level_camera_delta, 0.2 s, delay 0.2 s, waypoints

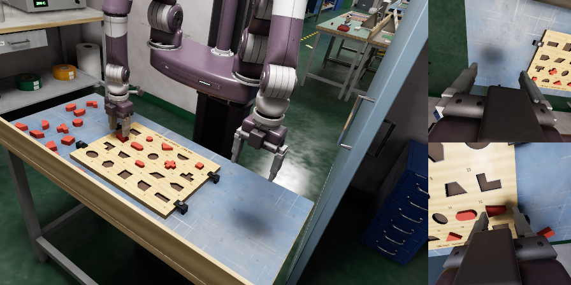R -259 627 946, 0 100 1, -84 0 54, 55. L 166 447 586, 0 100 -1, -84 0 55, 94. Base. Camera 682, 8 55 83, 99 -15 0

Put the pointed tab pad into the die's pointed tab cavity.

R432494551501500500488 L499500500501500500500 B501500500
